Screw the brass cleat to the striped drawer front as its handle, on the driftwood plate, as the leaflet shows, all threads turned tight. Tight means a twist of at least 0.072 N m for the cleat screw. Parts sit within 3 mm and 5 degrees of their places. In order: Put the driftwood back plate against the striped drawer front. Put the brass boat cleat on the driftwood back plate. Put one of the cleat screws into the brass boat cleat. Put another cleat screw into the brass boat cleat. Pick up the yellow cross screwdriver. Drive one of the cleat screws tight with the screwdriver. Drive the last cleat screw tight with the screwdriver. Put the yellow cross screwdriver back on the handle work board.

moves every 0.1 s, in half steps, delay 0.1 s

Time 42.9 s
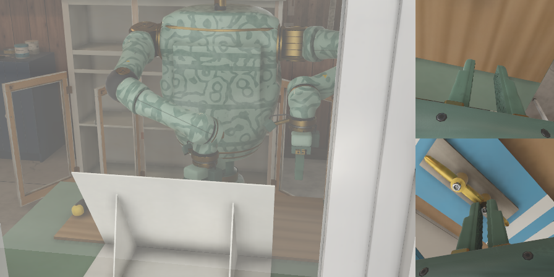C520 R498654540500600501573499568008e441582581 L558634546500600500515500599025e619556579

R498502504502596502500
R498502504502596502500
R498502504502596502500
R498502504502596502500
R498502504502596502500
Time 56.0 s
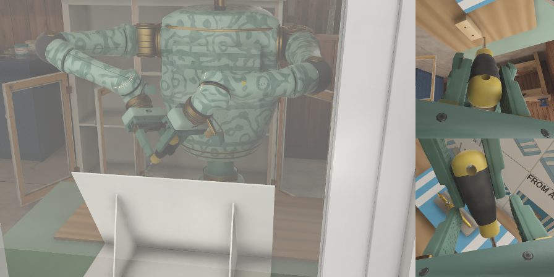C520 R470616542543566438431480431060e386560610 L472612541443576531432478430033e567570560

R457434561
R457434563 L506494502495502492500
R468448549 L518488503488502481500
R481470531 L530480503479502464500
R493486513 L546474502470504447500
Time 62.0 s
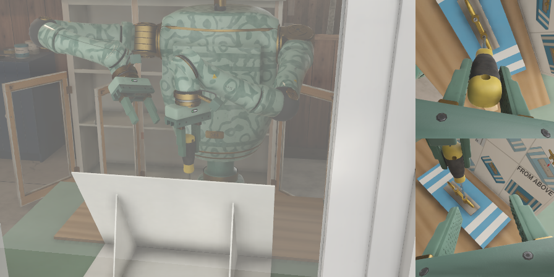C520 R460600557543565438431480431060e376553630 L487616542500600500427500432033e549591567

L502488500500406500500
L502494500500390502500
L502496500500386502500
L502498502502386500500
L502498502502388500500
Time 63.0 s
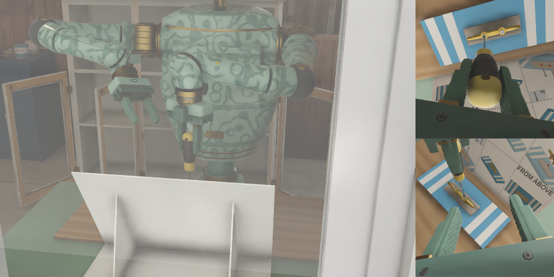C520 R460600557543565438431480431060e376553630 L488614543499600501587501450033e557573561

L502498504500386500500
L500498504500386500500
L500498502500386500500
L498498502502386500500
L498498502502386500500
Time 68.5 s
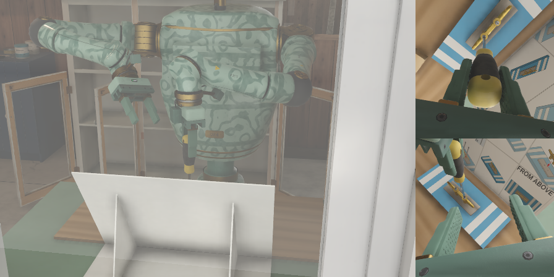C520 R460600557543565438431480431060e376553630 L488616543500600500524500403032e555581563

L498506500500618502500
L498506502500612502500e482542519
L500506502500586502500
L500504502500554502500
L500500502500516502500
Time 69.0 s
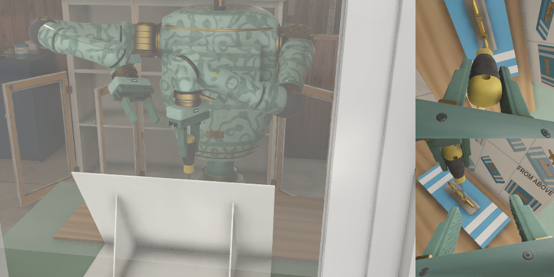C520 R460600557543565438431480431060e376553630 L487616542500600500434500425033e550589566

L500494502500482502500e498504502
L500490500500440502500e513478489
L500490500500406502500e522464482
L502492498500388502500e524460482
L504496500502386500500e519466486
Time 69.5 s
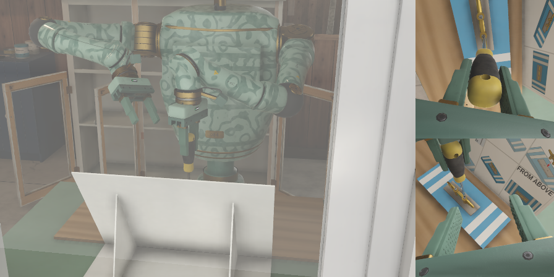C520 R460600557543565438431480431060e376553630 L487615542499600500459499409033e551587565

L502496500502386500500
L502498502500386500500
L502498502500386500500
L502498502500388502500
L502498500500386502500
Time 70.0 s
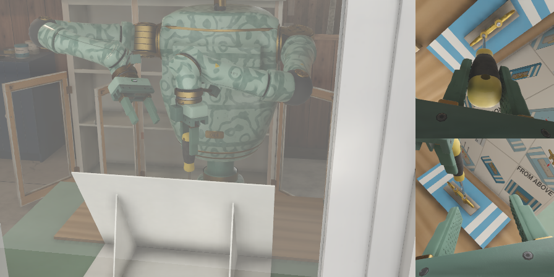C520 R460600557543565438431480431060e376553630 L488615543499600500566501425033e557576561

L502498502500386500500e508472495
L502498502502386500500e504480496
L502498502500386500500
L500498502500386500500
L500498504500386500500
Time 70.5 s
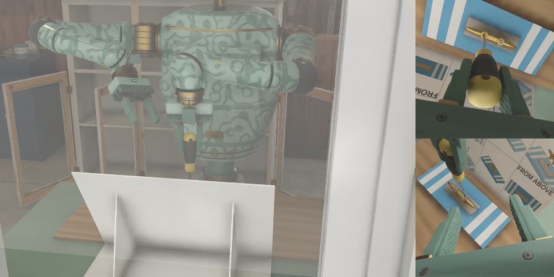C520 R460600557543565438431480431060e376553630 L488615543499600500600501510033e558570560

L500498502502386500500
L500498502502386502500
L500498502500386502500
L500496502500386500500
L500496502500388500500
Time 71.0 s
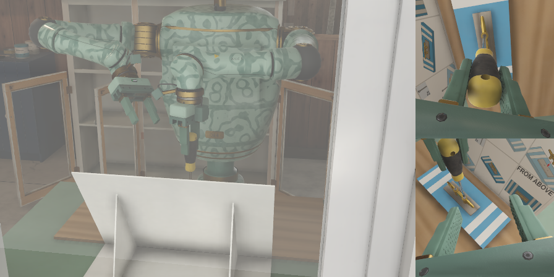C520 R460600557543565438431480431060e376553630 L488615543498600500541501591033e559560560

L498498500500386500500
L498498502502386500500
L498498500502386502500
L500498500500386502500
L502498500500386500500
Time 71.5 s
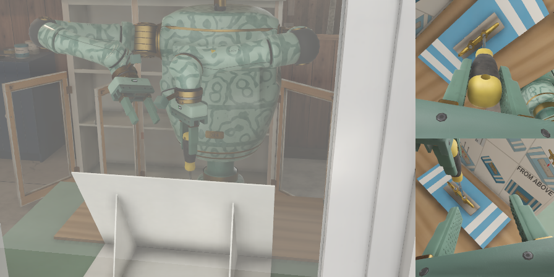C520 R460600557543565438431480431060e376553630 L487615543499600500442499582032e558551561

L500498500502386500500
L500498500500386500500
L500498500500388500500
L502498500500386500500
L500498500500386502500
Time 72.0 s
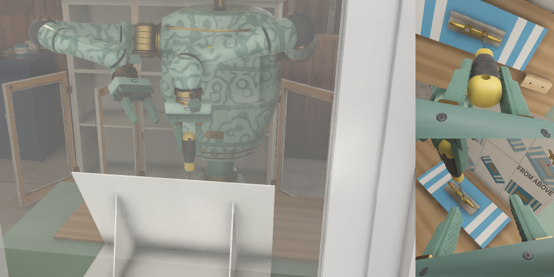C520 R460600557543565438431480431060e376553630 L487615543499600500400499492032e555542564

L500498500500394502500
L502498500500434500500
L502498500500474500500
hold
hold
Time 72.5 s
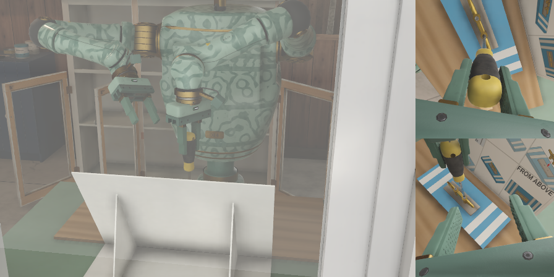C520 R460600557543565438431480431060e376553630 L487615543499600500431499428032e552535566

L500500500
L500502500502502498500
L500508500
L500510500500504500500
L500508500498526500500
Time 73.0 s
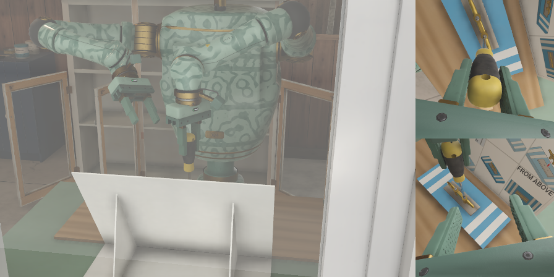C520 R460600557543565438431480431060e376553630 L487616542499600501431500428032e551536566

L500504502500556500500
L500502502500586500500
L500502502502606500500
L502502502502616500500
L502502502502618500500
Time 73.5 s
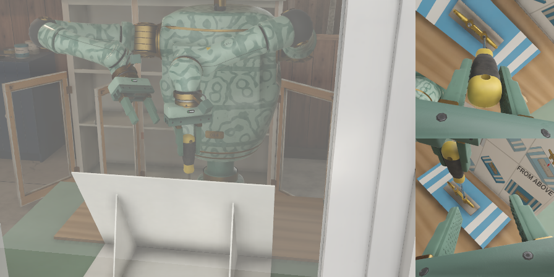C520 R460600557543565438431480431060e376553630 L487616542500600500403500477032e554542564

L502502502502618500500
L502502502500618500500
L502502502500618500500
L504504502500620498500
L504504502500618498500
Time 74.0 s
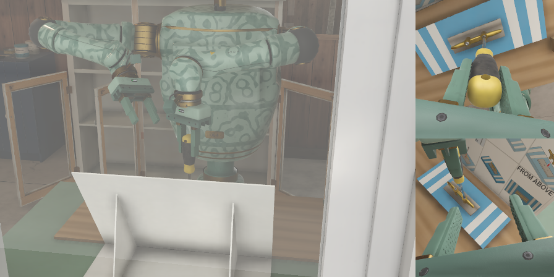C520 R460600557543565438431480431060e376553630 L487616543499600500433499574032e557552561

L504504500500618498500
L504504500500618498500
L504504500500618498500
L504504500500618498500
L504504498498618498500
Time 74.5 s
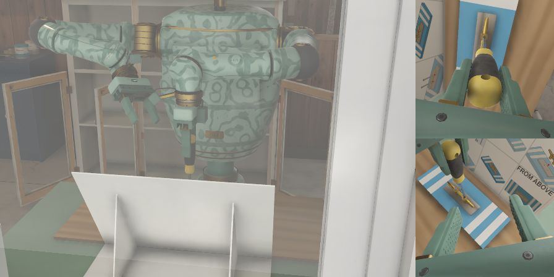C520 R460600557543565438431480431060e376553630 L487616543499600501533500594032e558562560

L504504498498618500500
L504504498498618500500
L502504498498618500500
L500504498498618498500
L500504496498618500500
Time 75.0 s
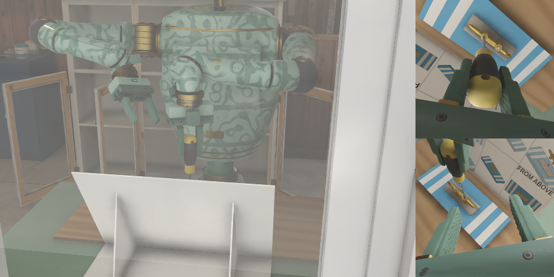C520 R460600557543565438431480431060e376553630 L488616543499600501599501517032e558571561

L502504496498618500500
L502504498498618502500
L500504498498618502500
L498504498498618500500
L498504498498618500500
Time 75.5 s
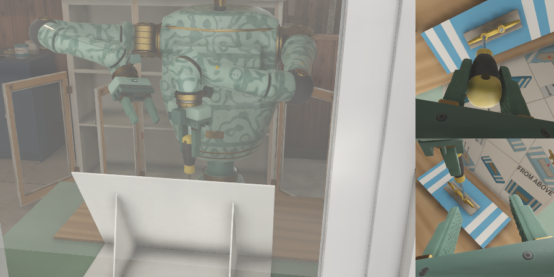C520 R460600557543565438431480431060e376553630 L488616542499600501562501421032e555579562

L500504500498616502500e485542515
L500504500500618502500
L500504500500618502500
L498504500500612502500
L498504502500586502500
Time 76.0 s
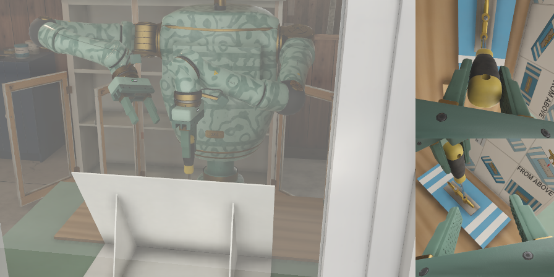C520 R460600557543565438431480431060e376553630 L487616542500600500461500408032e551587565

L500502502500554502500
L500498502500516502500
L500492500500482502500
L500488502500438502500
L500488500500404502500
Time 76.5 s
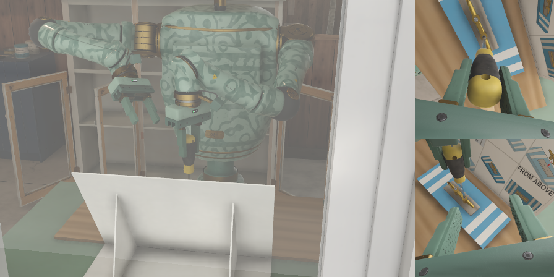C520 R460600557543565438431480431060e376553630 L487616542500600500431500428032e549590567

L502494500500390500500
L502496500500388500500
L504498500500386500500
L502498502500386500500
L502498502500386500500
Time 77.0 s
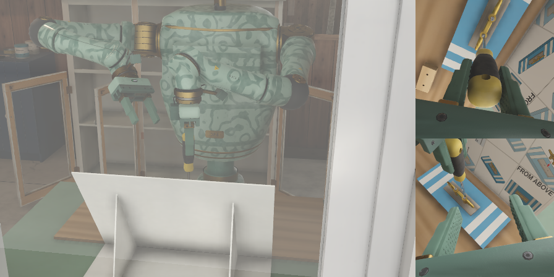C520 R460600557543565438431480431060e376553630 L488615542500600500520500402033e554581563

L502496502500386502500e511472491
L502498500500386502500
L502498502500386500500
L500498502500386500500e504472496
L500498502500386500500
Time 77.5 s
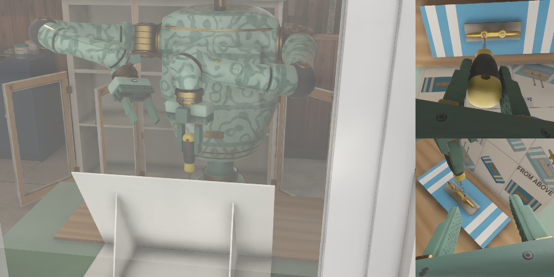C520 R460600557543565438431480431060e376553630 L488615542499600500595501468032e557572561

L502498502500386500500
L502498502500386500500
L500498502502388500500
L498498502502388500500
L498498502500386500500
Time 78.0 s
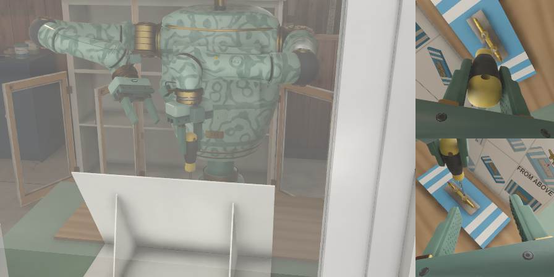C520 R460600557543565438431480431060e376553630 L488615543499600500575500566032e558564560

L500498502500386500500
L500496502500386500500
L500496502500386500500
L500498502500386500500
L500498500500386500500
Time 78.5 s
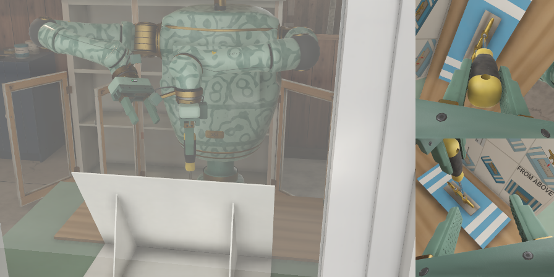C520 R460600557543565438431480431060e376553630 L487615543499600500481500598032e558554561

L500498500500386500500
L500498500500386500500
L500498500500386500500
L500498500500388500500
L500498500500386500500
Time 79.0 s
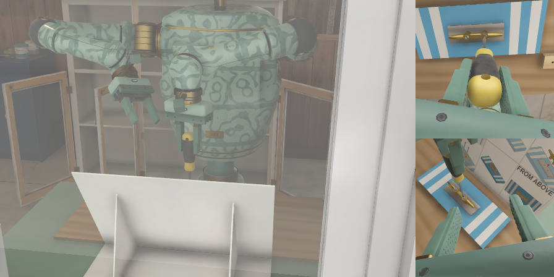C520 R460600557543565438431480431060e376553630 L487615543500600500406500533032e555545563

L500498500500386500500
L500498500500386500500
L502498498500394500500
L502498500500434500500
L502496500498474500500
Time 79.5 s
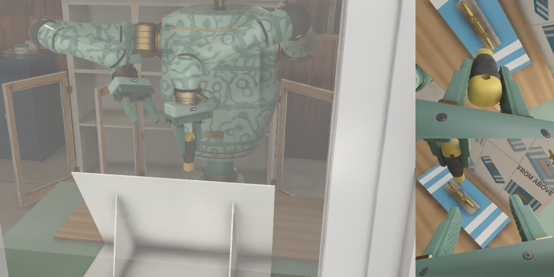C520 R460600557543565438431480431060e376553630 L487615542500600501423500436032e552536566

hold
hold
L500502502502502502500
L500506502
L500510502
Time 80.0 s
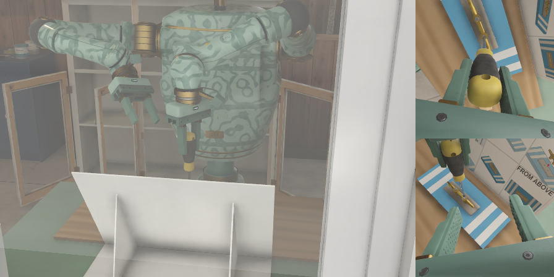C520 R460600557543565438431480431060e376553630 L487615542499600500431500428032e552535566

L500512502500504500500
L500508502500526500500
L498506502500554502500
L500504502502584502500
L500504502502606502500
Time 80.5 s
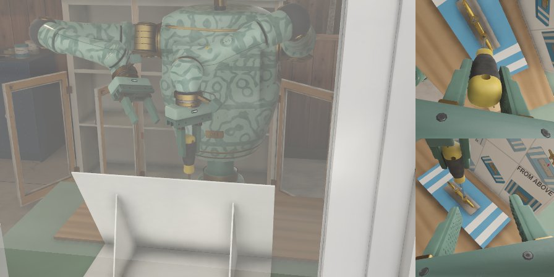C520 R460600557543565438431480431060e376553630 L487616542499600500414499449032e553540564

L500504504502616502500
L500504504502618502500
L500504504500618500500e509534491
L500504504502620500500
L502504504502618500500
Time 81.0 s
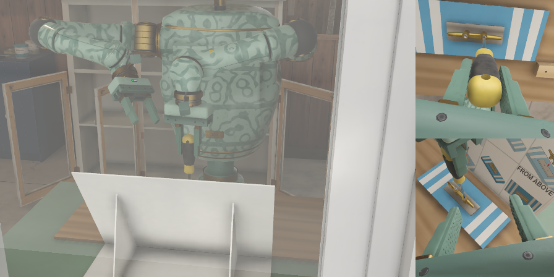C520 R460600557543565438431480431060e376553630 L487616543499600500408499539032e556547562

L502504504502618500500
L504504502500618500500
L504504502500618500500
L504504500500620500500
L504506500500618500500
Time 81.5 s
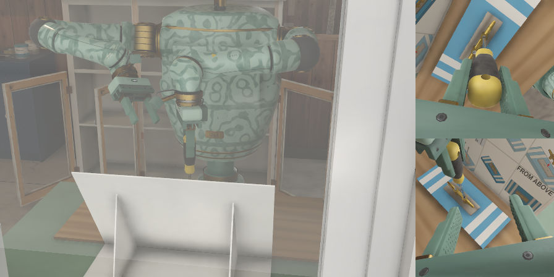C520 R460600557543565438431480431060e376553630 L487616543498600500490500600032e558557560

L504506500500618500500
L502506500498618500500
L502506498498618500500
L502506498498618500500
L502506498498618500500
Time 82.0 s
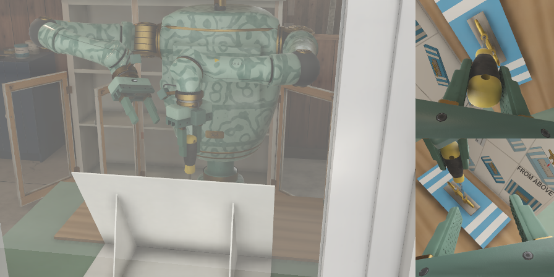C520 R460600557543565438431480431060e376553630 L488616543498600501583501556032e559566560

L500506498498620500500
L500506498498620500500
L500506498498618502500
L500506498500618502500
L500506498500618502500
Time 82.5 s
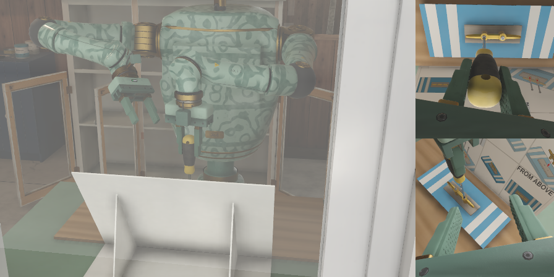C520 R460600557543565438431480431060e376553630 L488616543500600501589501454032e557574561

L498506498498618502500e489546511
L498506500498618504500
L498506500500618504500
L498506500500618504500
L498506500500620502500
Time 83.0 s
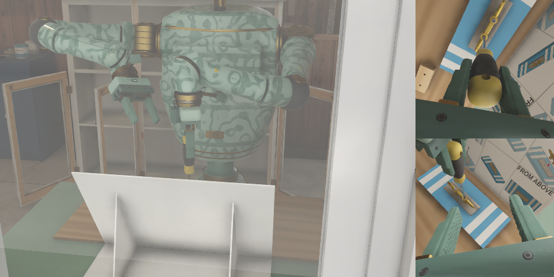C520 R460600557543565438431480431060e376553630 L488617542500600501503501400032e554583563

L498506502500614502500e480546520
L498506502500586502500e476550524
L500504504502552504500
L500500502502516504500e491522511
L500494502502482504500
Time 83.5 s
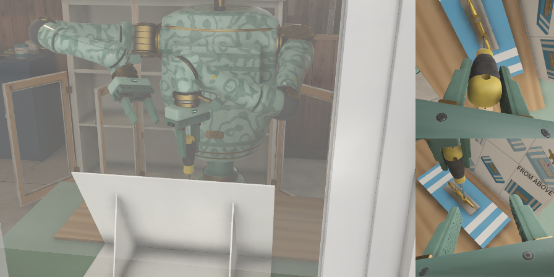C520 R460600557543565438431480431060e376553630 L487617542500600500428500431032e549591567

L498490502502440502500e513476487
L500488502502406502500
L502492500500390500500
L502496500500388500500
L502498498500386500500
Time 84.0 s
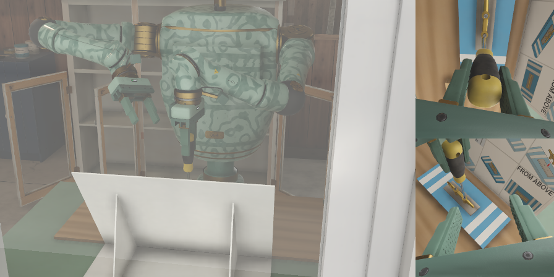C520 R460600557543565438431480431060e376553630 L487615543499600501479501402032e552585564

L502498500500386500500
L502498500500386500500e515474493
L502498502500386502500
L502498502502386500500
L502498502502386500500
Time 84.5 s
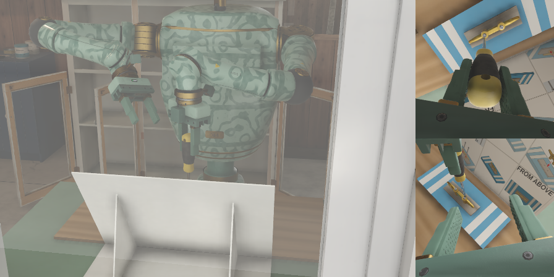C520 R460600557543565438431480431060e376553630 L488615542498600500580501441032e557575561

L502498502500386500500e506474495
L502498502500386500500
L500498502502386500500
L500496502502388500500
L500498502502388498500
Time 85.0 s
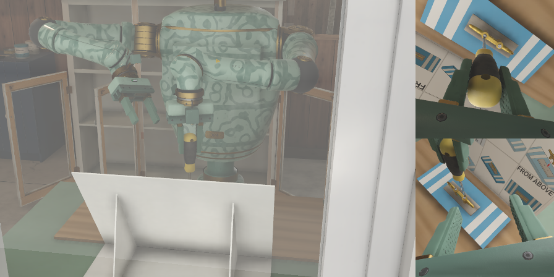C520 R460600557543565438431480431060e376553630 L488615543498600501595501530032e558569560

L500498502500386498500
L500498502500386500500
L500498504500386500500
L500498502502386500500
L498498500502386500500
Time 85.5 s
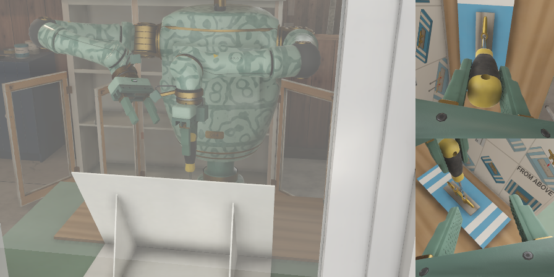C520 R460600557543565438431480431060e376553630 L487615543499600500523500597032e559559560

L498498500502386500500
L500498500500386500500
L500496500500386500500
L500496500500386500500
L500498500502386500500
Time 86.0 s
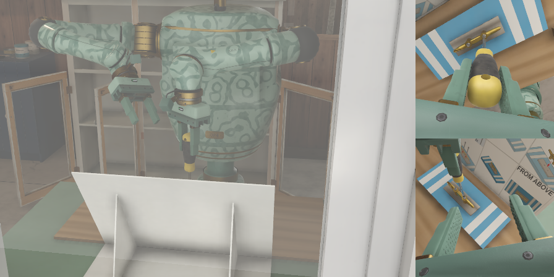C520 R460600557543565438431480431060e376553630 L487615543499600500427499568032e557550561

L500498500502386500500
L500498500500388500500
L500498500500386498500
L502498500502386500500
L502498500500394500500
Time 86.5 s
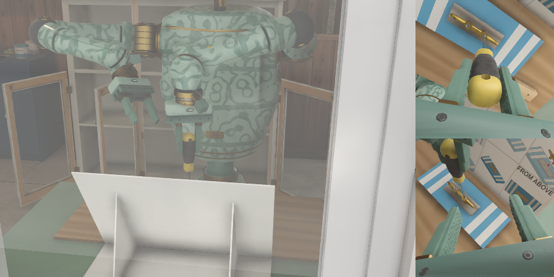C520 R460600557543565438431480431060e376553630 L487615543499600501404499471032e554541564

L502498500500432500500
hold
hold
hold
L500498500500500500500
L502498500498498498500
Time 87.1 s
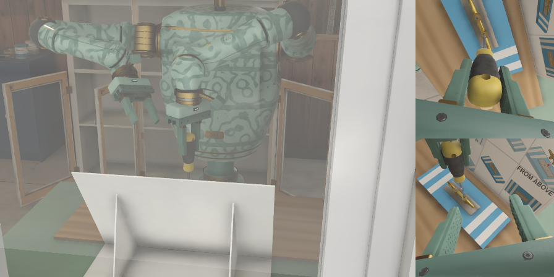C520 R460600557543565438431480431060e376553630 L487615542499600501430500428032e552536566

L502500500
L500504500
L500508502
L500510502500504500500
L500508502500528500500
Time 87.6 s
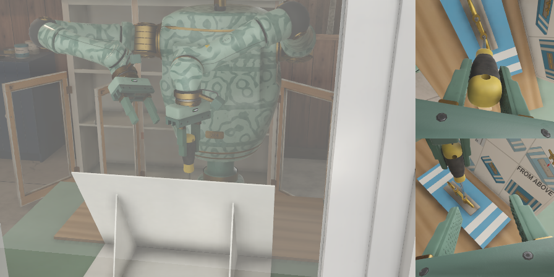C520 R460600557543565438431480431060e376553630 L487616542500600500431500428032e551536566

L500504502500554500500
L500504502500580502500
L500504502502598500500
L500504502502606500500
L500504502502608500500
